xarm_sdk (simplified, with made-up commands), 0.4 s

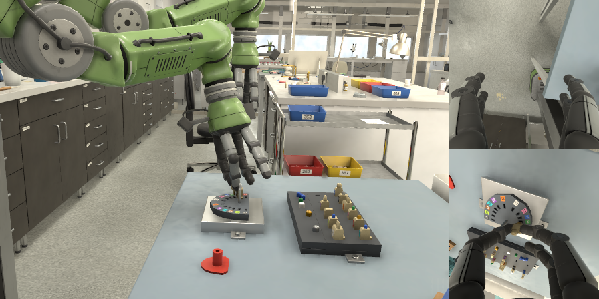R 410 -6 59, 24 -22 -95, -13 96 -26, 9, tips 18 -24 146, 18 1 140, -18 8 146, -18 -99 132. L 453 333 157, 0 0 -100, 0 -100 0, 126, tips 18 74 147, 18 -74 147, -18 -74 147, -18 74 147. Base. Camera 307 -755 298, 9 97 -24, 100 -9 2
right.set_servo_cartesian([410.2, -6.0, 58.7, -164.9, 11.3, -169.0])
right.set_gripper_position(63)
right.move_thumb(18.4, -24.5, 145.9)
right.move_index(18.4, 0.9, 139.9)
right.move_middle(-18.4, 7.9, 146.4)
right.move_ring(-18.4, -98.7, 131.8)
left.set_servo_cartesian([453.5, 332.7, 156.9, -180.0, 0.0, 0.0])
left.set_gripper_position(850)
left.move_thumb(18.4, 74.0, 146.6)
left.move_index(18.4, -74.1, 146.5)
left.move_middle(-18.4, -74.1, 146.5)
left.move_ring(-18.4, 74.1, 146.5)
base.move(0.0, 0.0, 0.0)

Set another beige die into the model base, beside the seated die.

right.set_servo_cartesian([411.2, -6.2, 53.2, -164.7, 11.2, -169.0])
right.set_gripper_position(0)
right.move_thumb(18.4, -18.2, 144.1)
right.move_index(18.4, -6.8, 135.7)
right.move_middle(-18.4, 7.8, 146.5)
left.set_servo_cartesian([453.4, 332.7, 156.9, -179.9, 0.0, 0.0])
base.move(-0.2, 0.0, 0.0)
